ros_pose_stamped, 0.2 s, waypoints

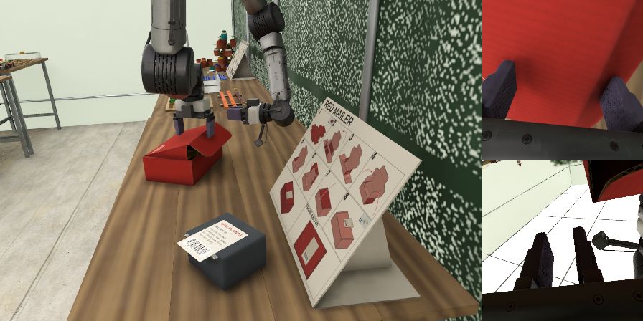R -34 -214 950, 94 -35 -4, 35 94 3, 25. L 86 -97 928, 0 0 -100, -95 32 0, 94. Base. Camera -61 984 1277, 1 -92 -39, -100 1 -4
right_pose: {position: {x: -0.0336, y: -0.2144, z: 0.9501}, orientation: {x: 0.140, y: 0.709, z: -0.112, w: 0.683}}
right_gripper: {position: 0.0253}
left_pose: {position: {x: 0.0860, y: -0.0973, z: 0.9279}, orientation: {x: -0.582, y: 0.813, z: 0.001, w: 0.000}}
left_gripper: {position: 0.0939}
base: {forward: 0.0000, left: 0.0000, turn_left: 0.000}

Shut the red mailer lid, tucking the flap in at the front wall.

right_pose: {position: {x: -0.0332, y: -0.2143, z: 0.9499}, orientation: {x: 0.140, y: 0.708, z: -0.112, w: 0.683}}
left_pose: {position: {x: 0.0931, y: -0.0997, z: 0.9380}, orientation: {x: -0.582, y: 0.813, z: 0.001, w: 0.001}}
left_gripper: {position: 0.0938}
base: {forward: 0.0000, left: 0.0000, turn_left: -0.001}
